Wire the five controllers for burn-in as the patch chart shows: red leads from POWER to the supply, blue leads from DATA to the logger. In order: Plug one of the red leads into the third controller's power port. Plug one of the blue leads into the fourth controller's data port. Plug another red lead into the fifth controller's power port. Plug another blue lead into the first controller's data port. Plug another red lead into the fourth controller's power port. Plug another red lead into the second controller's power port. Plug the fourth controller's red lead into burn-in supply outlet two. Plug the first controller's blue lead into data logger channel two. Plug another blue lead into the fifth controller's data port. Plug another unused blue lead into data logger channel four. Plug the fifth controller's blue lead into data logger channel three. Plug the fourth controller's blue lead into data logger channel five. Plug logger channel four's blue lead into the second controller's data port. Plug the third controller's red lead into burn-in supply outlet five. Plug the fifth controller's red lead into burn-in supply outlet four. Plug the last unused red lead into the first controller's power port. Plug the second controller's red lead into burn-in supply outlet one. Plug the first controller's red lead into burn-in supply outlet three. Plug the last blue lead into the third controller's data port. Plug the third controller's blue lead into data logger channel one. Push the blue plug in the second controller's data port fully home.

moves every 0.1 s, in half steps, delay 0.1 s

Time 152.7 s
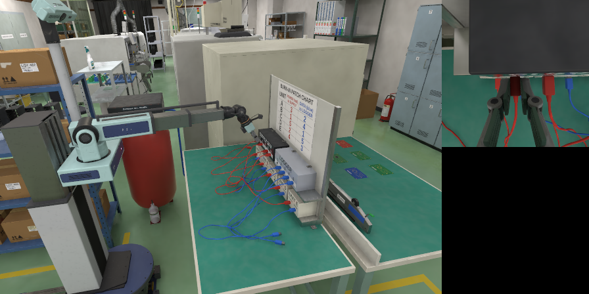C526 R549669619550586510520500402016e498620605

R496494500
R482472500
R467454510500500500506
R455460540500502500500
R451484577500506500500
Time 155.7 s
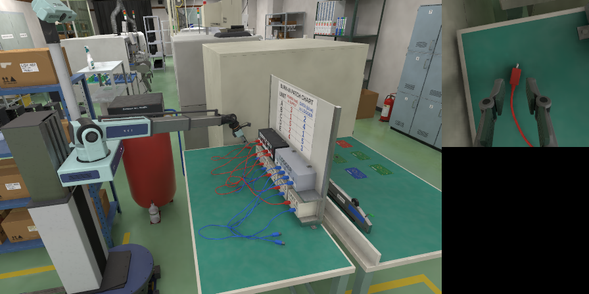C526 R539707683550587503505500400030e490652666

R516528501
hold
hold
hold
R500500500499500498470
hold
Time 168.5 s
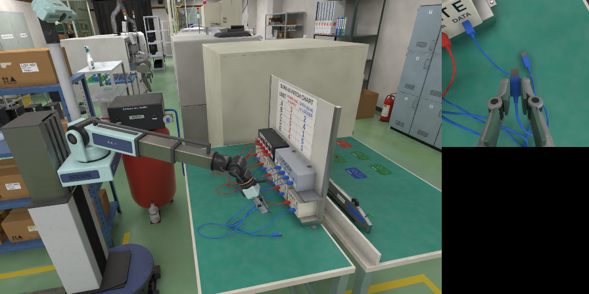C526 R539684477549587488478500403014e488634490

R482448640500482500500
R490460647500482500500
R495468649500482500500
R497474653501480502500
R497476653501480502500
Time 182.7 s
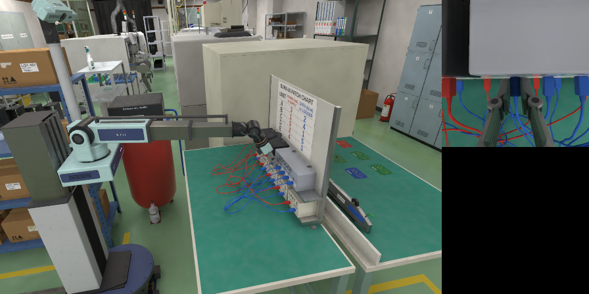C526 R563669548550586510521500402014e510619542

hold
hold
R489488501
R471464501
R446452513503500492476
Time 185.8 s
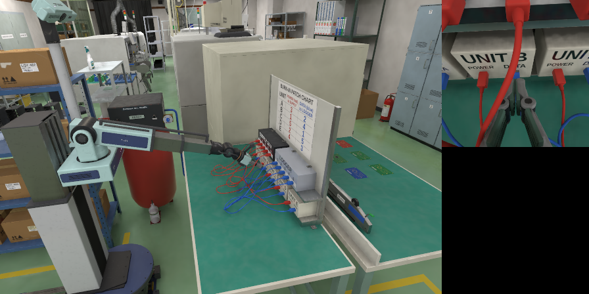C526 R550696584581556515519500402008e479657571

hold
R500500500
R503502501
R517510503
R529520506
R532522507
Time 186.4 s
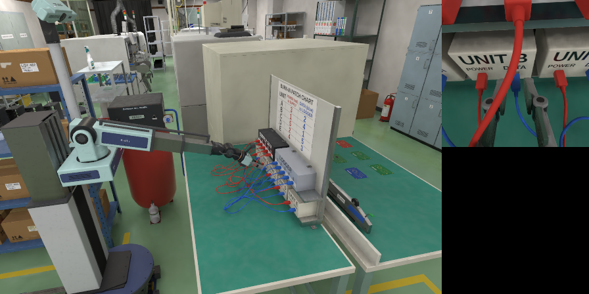C526 R551697584581556515519500402024e481658571

R524518504
hold
hold
hold
R501500502500500500476
hold
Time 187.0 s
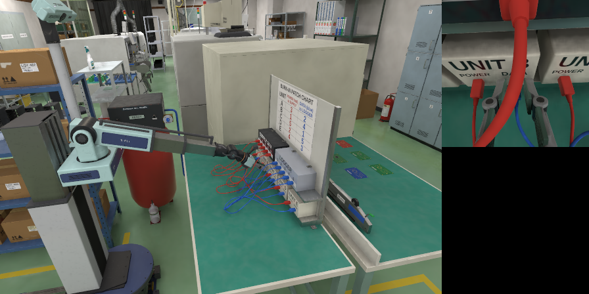C526 R555699585582556515519500402024e485661572

hold
R500500500
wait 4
R504500500
R510502502
R514502502
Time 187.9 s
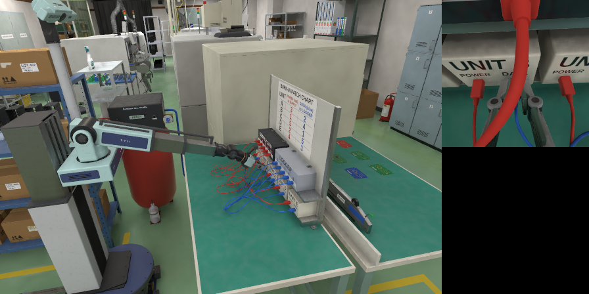C526 R555699585581556516519500402014e485661572

R520502504
R521502503
R519502502
R507502501
R495502498
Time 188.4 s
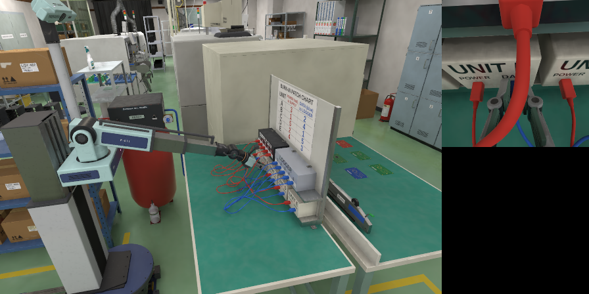C526 R556699585581556515519500402014e486661572

R493502499
hold
hold
R495500498501500502510
hold
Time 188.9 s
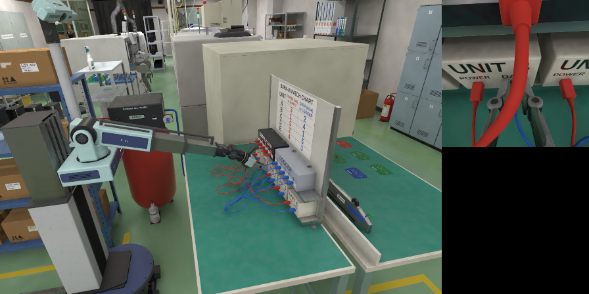C526 R556699585582555516519500402014e486661572

hold
hold
hold
hold
R486490498
R459468493498500501500
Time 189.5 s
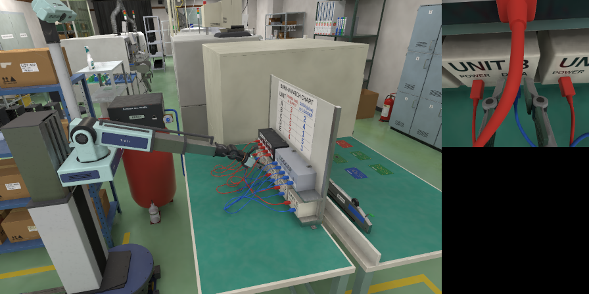C526 R555699585581556516519501402024e485661571

R437438489498500505500
R422404487496500515500
R420380486495500522500
R421368485496500529500
R420364486494500529500
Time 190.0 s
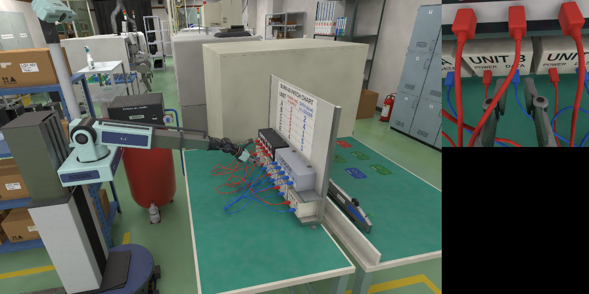C526 R545687583578561515519500402024e476647570

R419364484495500531500
R412366485494500529500
R410368484494500529500
R404372482496500529500
R403374483495500527500
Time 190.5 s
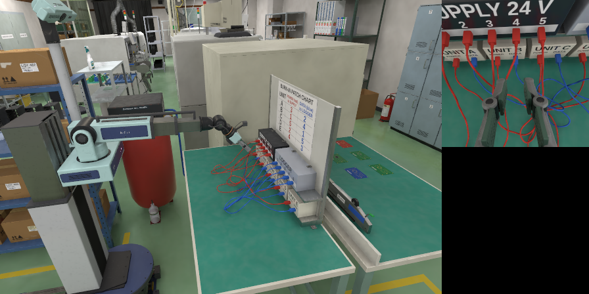C526 R529661580565575512519500402024e467618568

R407382483495500527500
R417394485495500522500
R438420488497500517500
R463452492
R483478497499500507500
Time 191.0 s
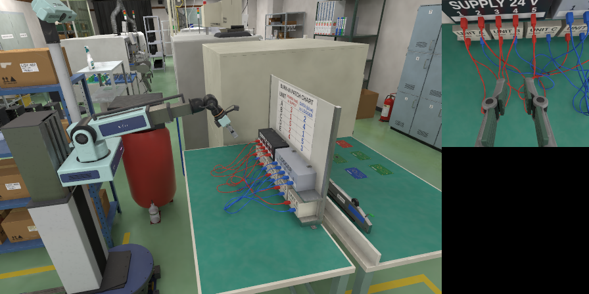C526 R512639577552585510519500402024e458595566

R496492500499500503500
hold
hold
hold
hold
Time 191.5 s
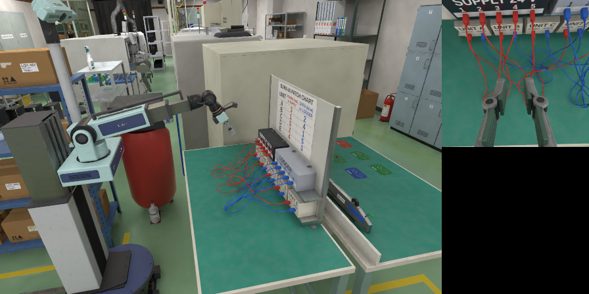C526 R509636576549586509519500402024e457592566

hold
hold
hold
hold
hold
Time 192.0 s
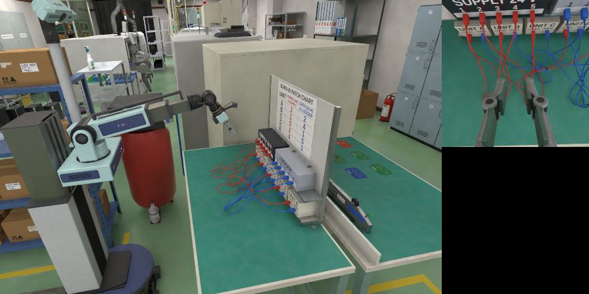C526 R509636576549586509519500402024e457592566

done
